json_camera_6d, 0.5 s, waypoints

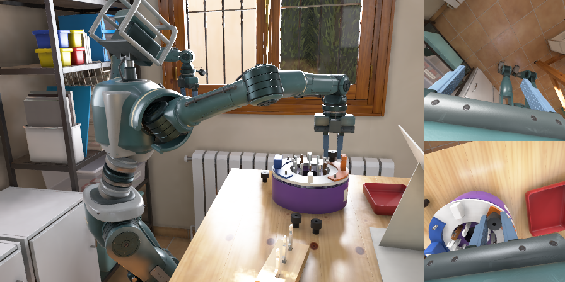R 363 40 1100, 3 97 25, 97 3 -22, 25. L -102 -173 1665, 3 96 27, 48 22 -85, 110. Base. Camera 465, -3 -96 -27
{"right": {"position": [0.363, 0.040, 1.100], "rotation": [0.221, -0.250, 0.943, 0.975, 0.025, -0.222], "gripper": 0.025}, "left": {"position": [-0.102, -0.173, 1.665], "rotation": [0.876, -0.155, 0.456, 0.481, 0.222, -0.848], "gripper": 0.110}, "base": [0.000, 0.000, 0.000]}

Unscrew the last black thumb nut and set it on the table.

{"right": {"position": [0.363, 0.040, 1.099], "rotation": [-0.761, -0.144, 0.633, 0.648, -0.213, 0.731], "gripper": 0.018}, "left": {"position": [-0.103, -0.173, 1.664], "rotation": [0.876, -0.156, 0.456, 0.481, 0.222, -0.848], "gripper": 0.110}, "base": [0.000, 0.000, 0.000]}
